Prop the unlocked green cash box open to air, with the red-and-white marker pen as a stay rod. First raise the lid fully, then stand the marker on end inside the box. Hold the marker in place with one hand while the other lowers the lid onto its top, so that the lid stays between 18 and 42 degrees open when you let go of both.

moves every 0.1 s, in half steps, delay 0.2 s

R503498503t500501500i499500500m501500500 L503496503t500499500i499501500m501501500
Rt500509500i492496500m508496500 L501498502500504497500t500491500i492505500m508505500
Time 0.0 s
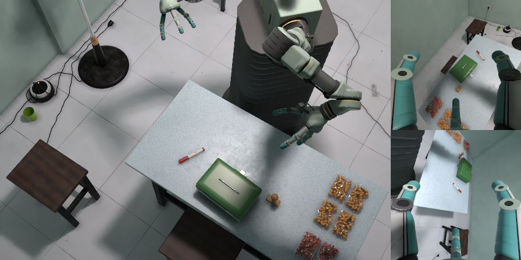C564 R476888554536560429428470437142t500418647i571541647m429541647e492904624 L573853416427566482460480589142t500582647i571459647m429459647e563791464

Rt500512500i490494500m510494500 L500502497501510494500t500488500i490506500m510506500
Rt500511500i491494500m509494500 L497514484502520490500t500489500i490505500m510505500
Rt500507499i491495499m509495499 L493528469503528485500t500492500i490505500m510505500
Rt500506500i491495500m509495500 L488550448505534481500t500494500i490505500m510505500
Rt500505500i491495500m509495500 L483570429504538479500t500495500i491506500m509506500
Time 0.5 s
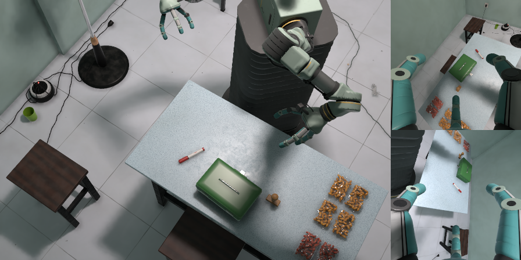C564 R476888554536560429428470437121t500431647i560534647m440534647e492904624 L573855414429569487465481592121t500569647i559466647m441466647e563793462

Rt500506500i490494500m510494500 L479586414504538479500t500494500i491506500m509506500
Rt500507500i490494500m510494500 L478596410503538482500t500493500i490506500m510506500
Rt500508500i490494500m510494500 L478600410503534482500t500492500i490506500m510506500
Rt500508500i490494500m510494500 L479602411503534482500t500492500i490506500m510506500e508608424
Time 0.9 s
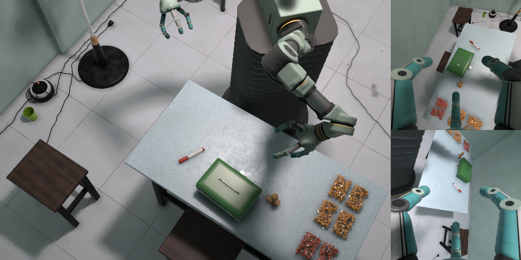C564 R476888553536560429428470437098t500439647i548528647m452528647e492904624 L570867403437577504483482597098t500561647i548473647m452473647e563805449

Rt500508500i490494500m510494500 L480604416502534480500t500492500i490506500m510506500e514612429
Rt500508500i490494500m510494500 L481608420502536480500t500492500i489506500m511506500
Rt500509500i495497500m505497500 L483602431502534480500t500491500i495502500m505502500
Rt500512500i495497500m505497500 L487588449502532483500t500488500i495503500m505503500
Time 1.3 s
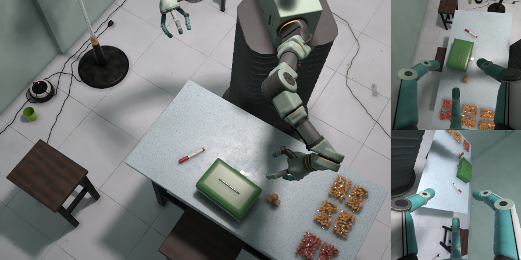C564 R476888553536560429428470437076t500448647i537521647m463521647e492904625 L567882390446582516499480598075t500552647i537479647m463479647e564818440

Rt500512500i496498500m504498500 L492566468501526486500t500488500
Rt500501499i497498499m503498499 L496544485500520490500t500498499i495503499m505503499
Rt500504499i492496498m508496498 L499524496499512493500t500496498i492505497m508505497
Rt500505500i499500500m501500500 Lt500497499i498501499m502501499
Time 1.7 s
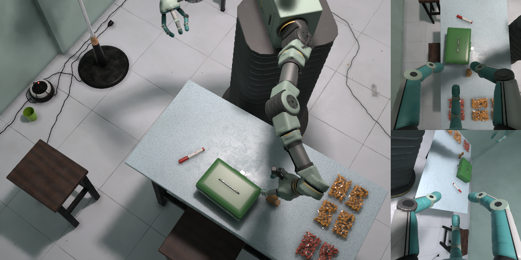C564 R476888553536561429428470437054t500463647i529517647m471517647e492904625 L564899380460587528516477596054t500537647i529483647m471483647e570837430

Rt500503500i498499500m502499500 Lt500493499i496502499m504502499
Rt500506499i495497498m505497498 Lt500492499i494503498m506503498
Rt500501500i502501500m498501500 Lt500501501i502498501m497498501
Ri504502501m496502501 Lt500502502i506497502m494497502
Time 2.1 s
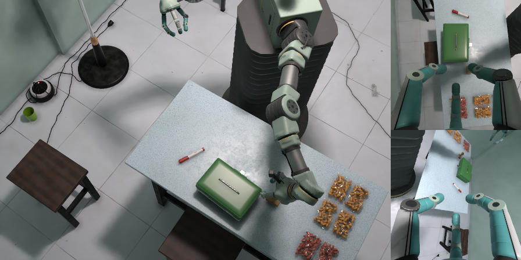C564 R476888554536560429428470437047t500466646i526515646m474515646e492904625 L564901379463588529520477595043t500532645i524486645m476486645e570839430

Lt500503501
L503496503
R503496503 Lm499499500
R504494505 L502494506
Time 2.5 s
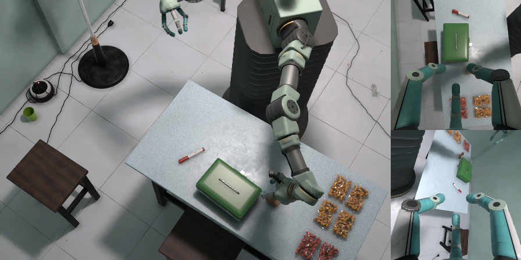C564 R476888554536560429428470437049t500467646i528516646m472516646e492904625 L564902379463588529519477595048t500533647i527484646m473484646e570839430

L504494507
hold
hold
hold
hold
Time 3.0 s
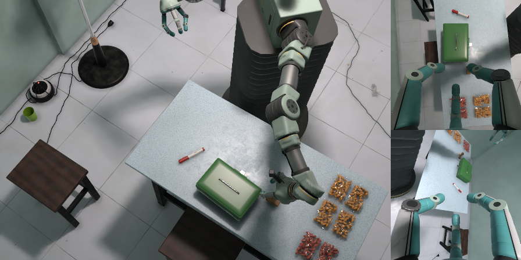C564 R476888554536560429428470437050t500467646i528517647m472517647e492904625 L564901380463588529519477595050t500533646i528484647m472484646e569839430

R503502503 L500500503
R503508503e499510498 L501506504e503514497
R503520503e499520498 L503518503e503526497
R503532503e497534497 L503530503e503540497
R501542504e497544497 L503542503e502552499
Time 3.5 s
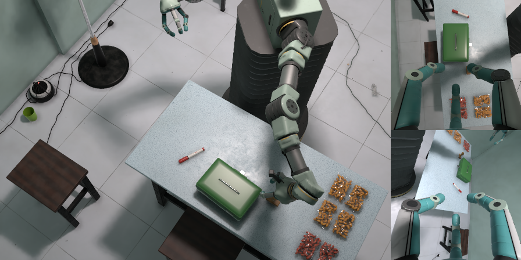C564 R476890554536560429428470437050t500467646i528517647m472517647e492906625 L564903380463588529519477595050t500533646i528484647m472483646e569840430

R500554503e500554497 L503554503e500562497
R501564502e503562500 L503564503e499568498
R501564502e503562500 L501562504e499568498
R503562503e502560499 L501560504e499566498
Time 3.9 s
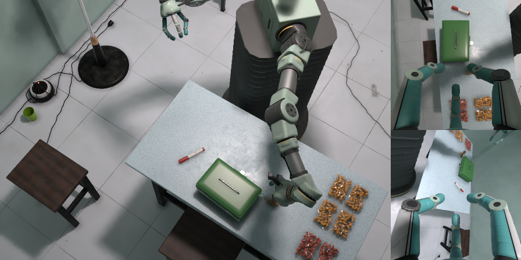C564 R476897554536560429428470437050t500467646i528517647m472517647e492911625 L564910380463588529519477595050t500533646i528484647m472483646e570846430

R503556503e500558497 L501554504e499564498
R503554503e500556497 L503554503e502562499
R503554503e499554498 L503552503e502562499
R503554503e499556498 L503554503e502562499
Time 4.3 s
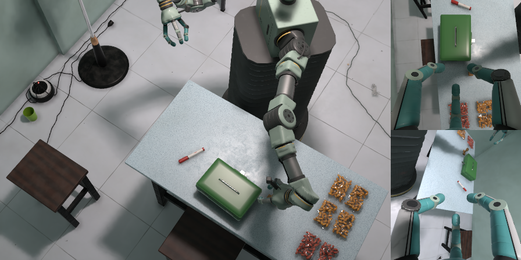C564 R476907554536560429428470437050t500467646i528517647m472517647e493922625 L564920380463588529519477595050t500533646i528484647m472483646e569856430

R503556503e499556498 L503554503e502564499
R501556502e499556498 L503554503e500564500
R501556502e499556498 L500554503e499564498
R501552502e497554497 L500552503e500560500
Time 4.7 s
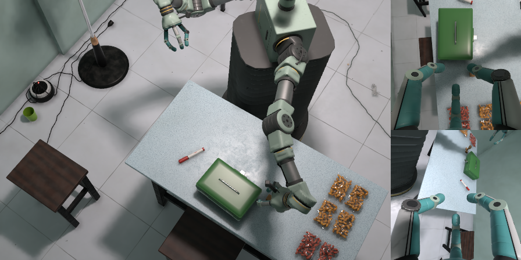C564 R476918554536560429428470437050t500467646i528517647m472517647e493934625 L564931380463588529519477595050t500533646i528484647m472483646e569868430

R503554503e500556497 L500554503e500562500
R503552503e499554496 L503550503e502560499
R503552503e499554498 L503550503e502560499
R501554502e499554498 L503552503e502562499
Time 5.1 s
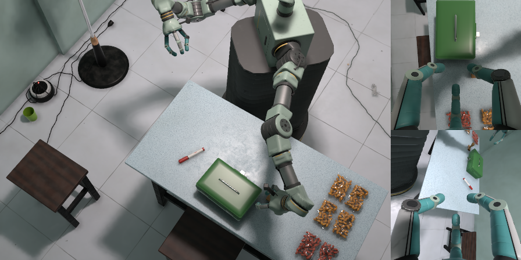C564 R476927554536560429428470437050t500467646i528517647m472517647e493943625 L564941380463588529519477595050t500533646i528484647m472483646e569877430

R501554502e499556498 L503554503e500562500
R501556502e500558497 L503556503e499564498
R503554503e500556497 L503554503e499562498
R503554503e500554497 L503552503e499560498
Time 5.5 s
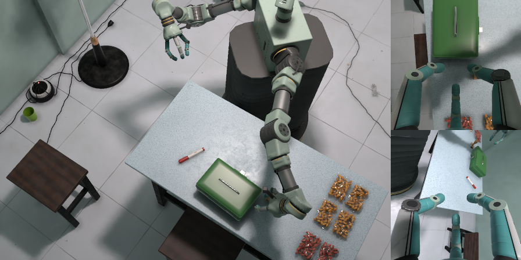C564 R476937554536560429428470437050t500467646i528517647m472517647e493952625 L564950380463588529519477595050t500533646i528484647m472483646e569886430

R503550503e499552498 L500548503e502558499
R501546502e496550498 L500544503e502556499
R501538502e495544497 L500536503e503550500
R500528503e495532497 L503526503e503538500
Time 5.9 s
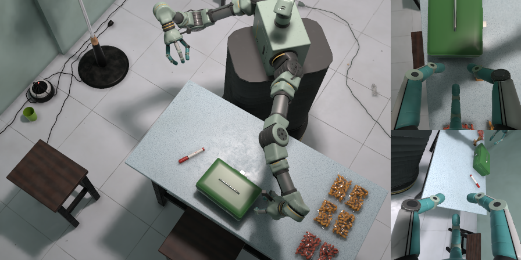C564 R476944554536560429428470437050t500467646i528517647m472517647e493959625 L564958380463588529519477595050t500533646i528484647m472483646e569893430

hold
L503504503
hold
hold
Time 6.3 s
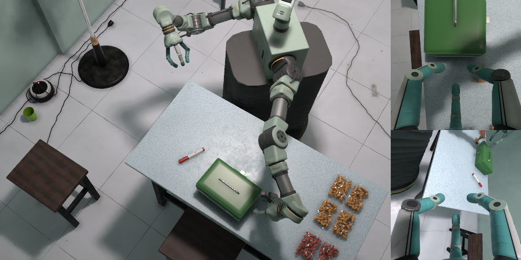C564 R476949554536560429428470437050t500467646i528517647m472517647e492965625 L564962380463588529519477595050t500533646i528484647m472483646e570899430

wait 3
L500510503
L500524503
L497542503
L494554502
